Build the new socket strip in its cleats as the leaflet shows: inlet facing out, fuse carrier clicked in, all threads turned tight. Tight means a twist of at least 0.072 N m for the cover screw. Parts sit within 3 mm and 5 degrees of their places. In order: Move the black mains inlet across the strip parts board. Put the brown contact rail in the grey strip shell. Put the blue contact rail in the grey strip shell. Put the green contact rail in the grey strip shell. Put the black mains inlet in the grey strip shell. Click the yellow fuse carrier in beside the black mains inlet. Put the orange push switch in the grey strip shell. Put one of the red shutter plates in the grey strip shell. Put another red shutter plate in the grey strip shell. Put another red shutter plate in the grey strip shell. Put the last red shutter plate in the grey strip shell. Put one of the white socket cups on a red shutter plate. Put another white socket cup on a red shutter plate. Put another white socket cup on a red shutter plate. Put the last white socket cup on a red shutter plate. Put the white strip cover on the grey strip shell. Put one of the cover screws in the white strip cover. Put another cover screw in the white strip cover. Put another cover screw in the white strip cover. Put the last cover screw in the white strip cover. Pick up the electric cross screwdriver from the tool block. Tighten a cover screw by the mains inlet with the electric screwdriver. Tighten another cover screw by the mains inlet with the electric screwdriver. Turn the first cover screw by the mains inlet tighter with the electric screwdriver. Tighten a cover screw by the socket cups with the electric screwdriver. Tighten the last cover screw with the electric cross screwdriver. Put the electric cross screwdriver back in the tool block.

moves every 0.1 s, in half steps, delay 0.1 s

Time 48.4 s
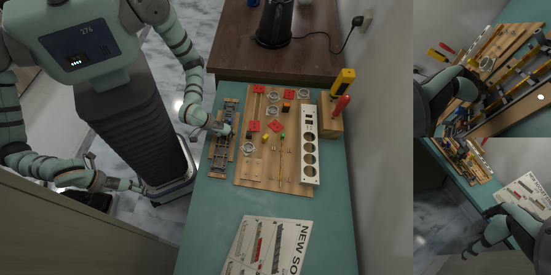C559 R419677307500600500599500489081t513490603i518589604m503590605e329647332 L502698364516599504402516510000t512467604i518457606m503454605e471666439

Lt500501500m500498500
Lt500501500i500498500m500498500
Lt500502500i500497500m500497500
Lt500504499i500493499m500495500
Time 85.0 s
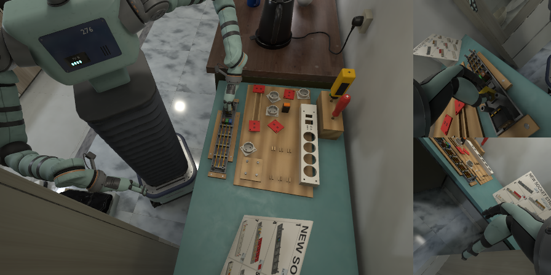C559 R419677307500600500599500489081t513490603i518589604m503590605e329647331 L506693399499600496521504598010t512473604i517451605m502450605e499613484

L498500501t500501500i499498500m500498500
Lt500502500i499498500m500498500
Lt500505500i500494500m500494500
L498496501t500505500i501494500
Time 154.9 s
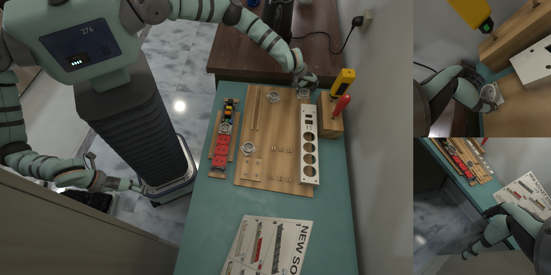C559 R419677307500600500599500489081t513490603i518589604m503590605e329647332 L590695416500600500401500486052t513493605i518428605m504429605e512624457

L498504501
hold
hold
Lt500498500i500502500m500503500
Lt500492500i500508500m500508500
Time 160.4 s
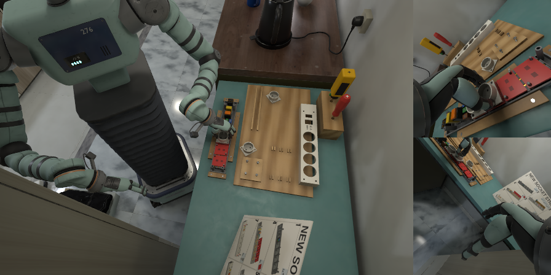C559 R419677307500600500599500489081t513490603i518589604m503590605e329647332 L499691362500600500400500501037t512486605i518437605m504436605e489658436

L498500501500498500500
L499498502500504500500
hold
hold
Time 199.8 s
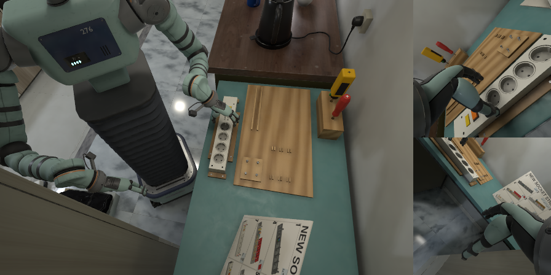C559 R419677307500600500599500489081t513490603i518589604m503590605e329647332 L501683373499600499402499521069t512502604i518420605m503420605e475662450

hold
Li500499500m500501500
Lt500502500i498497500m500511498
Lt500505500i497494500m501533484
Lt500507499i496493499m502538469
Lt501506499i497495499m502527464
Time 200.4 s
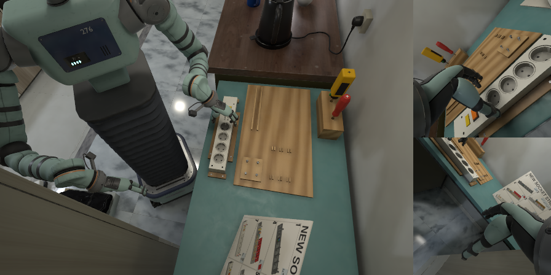C559 R419677307500600500599500489081t513490603i518589604m503590605e329647332 L500683373499600499402499521063t512506604i515415605m504444596e475662450

Lm501512477
Lt500502499
Lm500501494
hold
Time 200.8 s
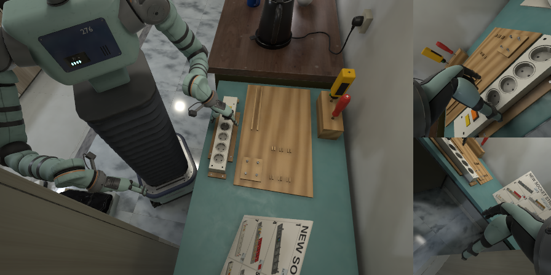C559 R419677307500600500599500489081t513490603i518589604m503590605e329647332 L500683373499600499402499521060t513510603i513411604m505464567e475662450

hold
hold
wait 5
L506486494499506498500
L515476481499514498500t500492502i499507502e532490488
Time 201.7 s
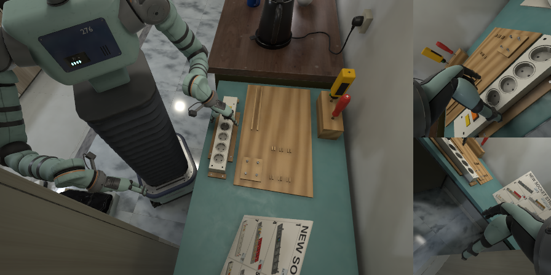C559 R419677307500600500599500489081t513490603i518589604m503590605e329647332 L500683373499600499402499521060t512510603i513411604m505463563e475662450

L530488460499528498500t500486501i499512501e565472487
L547506440499540498500t500484501i500514501e590452487
L556514429499548498500t500487500i500511500
L559514426499552496500t500488500i500511500
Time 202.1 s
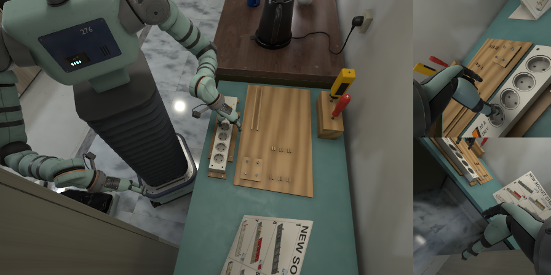C559 R419677307500600500599500489081t513490603i518589604m503590605e329647332 L507682364500600499408501540042t513498604i512423606m505463563e488656447

L559512426497552497500t500487500i500511500
L557512426497552497500t500488500i500511500
L554512429497550497500t500491500i500511500
L551510434495546497500t500498500i500506500
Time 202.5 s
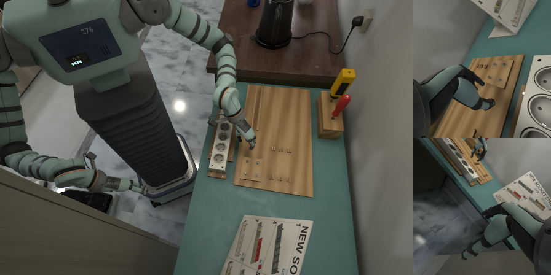C559 R419677307500600500599500489081t513490603i518589604m503590605e329647332 L520686348502600499430502572021t513483604i513437606m505463563e503645440

L540512452495534497500t500498500i500505500
L524514470498522499500i500504499
L511512486t501493499i501509498m500500499
L501508498498504499500t500499500i500501500m500501500
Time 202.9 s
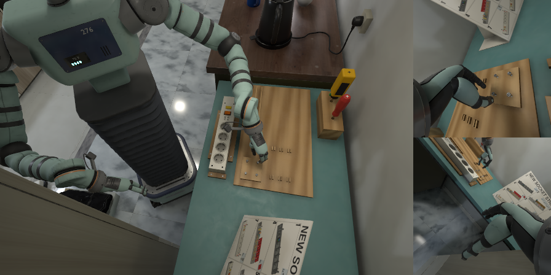C559 R419677307500600500599500489081t513490603i518589604m503590605e329647332 L529690336503600496452504587013t513479605i513444606m505463562e508639432

L496506501t500499500i500498500m500500501
L498504501m500500501
hold
hold
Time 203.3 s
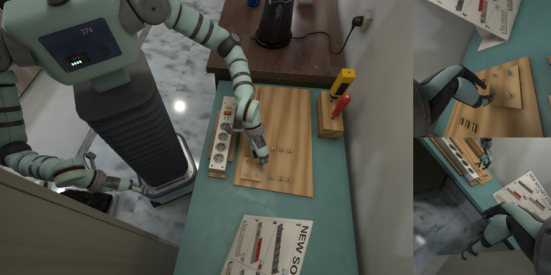C559 R419677307500600500599500489081t513490603i518589604m503590605e329647332 L530692336503600495453506588010t513477604i513446605m505463563e508640431

hold
L497510503
L497522503500498500500
L497520503
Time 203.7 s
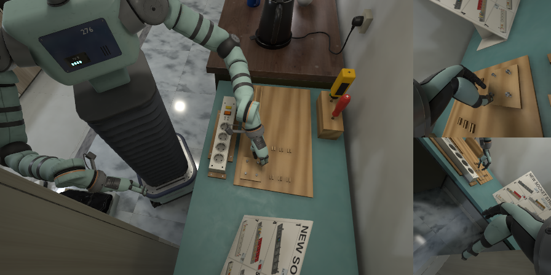C559 R419677307500600500599500489081t513490603i518589604m503590605e329647332 L530694336503600495453505588010t513477604i513445605m505463563e507641431

L498510501
L498502501
L498498501
Lt500497500i500501500
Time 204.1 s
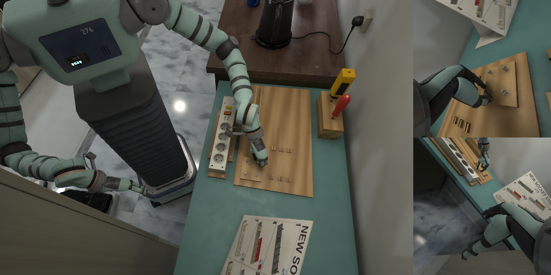C559 R419677307500600500599500489081t513490603i518589604m503590605e329647332 L530697336503600495452505588010t513477604i513445605m505463563e506642431

Lt500495500i500503500
hold
Lt500496500i500503500
Lt500496500i500503500
Lt500496500i500503500
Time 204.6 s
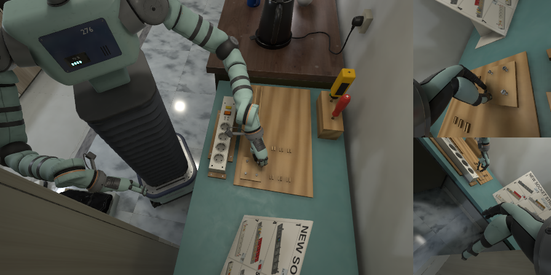C559 R419677307500600500599500489081t513490603i518589604m503590605e329647332 L530697336503600495452505588004t513472604i513448605m505463563e506642431

Lt499496500i500503500
Lt499500500i500501500
Lm500500499
Lt500500499m500500498
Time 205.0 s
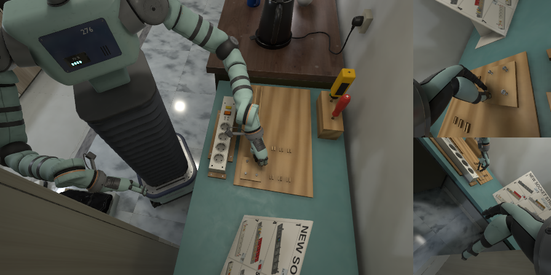C559 R419677307500600500599500489081t513490603i518589604m503590605e329647332 L530697336503600495452505588000t513469605i513450605m505463563e506642431

Lt501497499i500501500
hold
hold
L497478503t500499500
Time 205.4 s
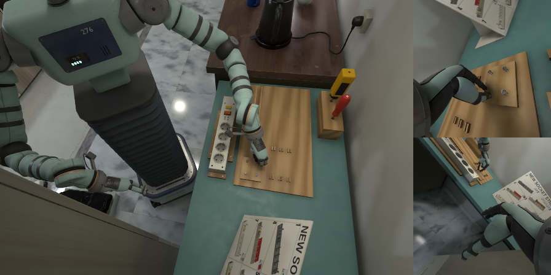C559 R419677307500600500599500489081t513490603i518589604m503590605e329647332 L530697336503600495452505588000t513469604i513450606m505463561e506642431

L495458506
L491442517
L484436536
L473452563
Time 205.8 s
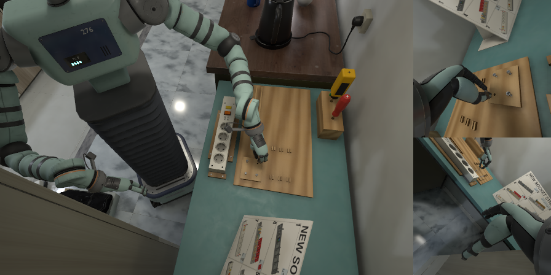C559 R419677307500600500599500489081t513490603i518589604m503590605e329647332 L529689338503600495452506588000t513469604i513450606m505463561e508639434

L465476584
L461490593
L460496596501500502500
L460498596
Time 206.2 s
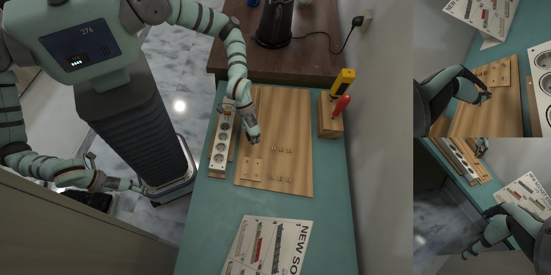C559 R419677307500600500599500489081t513490603i518589604m503590605e329647332 L523683354503600495452506588000t513469604i513450606m505463561e509634451

L460500596
L459500594
L459498594
L460498596
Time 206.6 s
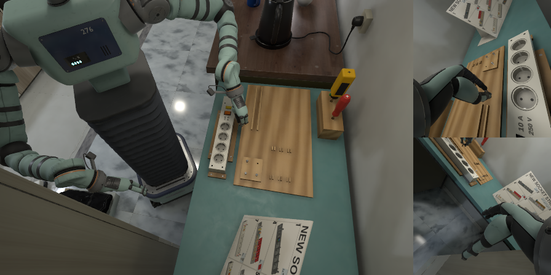C559 R419677307500600500599500489081t513490603i518589604m503590605e329647332 L515683375503600495452506588000t513469604i513450606m505463561e503627471

L462500595
L462500589
L464498582
L473502563
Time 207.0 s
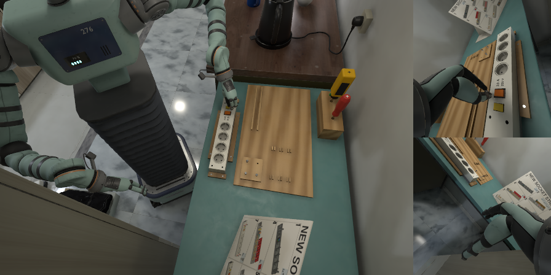C559 R419677307500600500599500489081t513490603i518589604m503590605e329647332 L506683395503600495452506588000t513469604i513450606m505463561e492619489

L481506541
L490508522
L496510507
L499508502
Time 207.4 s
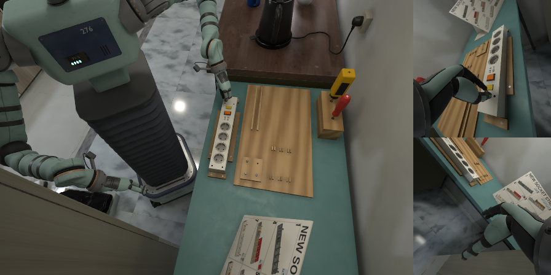C559 R419677307500600500599500489081t513490603i518589604m503590605e329647332 L502684405503600495452506588000t513469604i513450606m505463561e483615496

L500502500500502500500
hold
L498498501
hold
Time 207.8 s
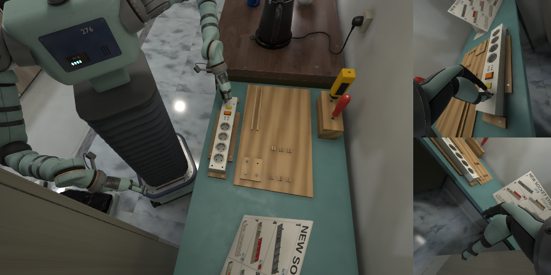C559 R419677307500600500599500489081t513490603i518589604m503590605e329647332 L502686406502600495453505588000t513469604i513450606m505463561e483615496

hold
L498498499
L498500499
L498502499
L498502499
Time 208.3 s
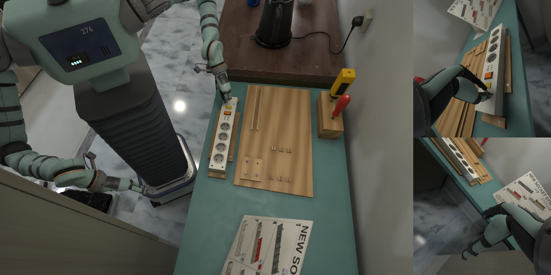C559 R419677307500600500599500489081t513490603i518589604m503590605e329647332 L502686406503600495453505588000t513469604i513450606m505463561e483615496

L500502500
L500500500
L500498500
L499498498
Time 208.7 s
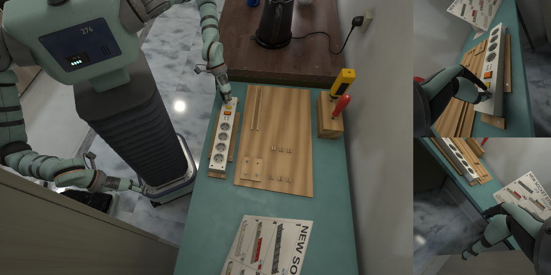C559 R419677307500600500599500489081t513490603i518589604m503590605e329647332 L503687405503600495453505588000t513469604i513450606m505463561e483616496

L499500498
L498500501
hold
hold
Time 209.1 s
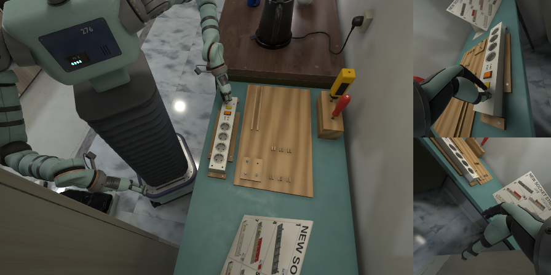C559 R419677307500600500599500489081t513490603i518589604m503590605e329647332 L503688405503600495453505588000t513469604i513450606m505463561e483617496

hold
L498498501
hold
L498500501
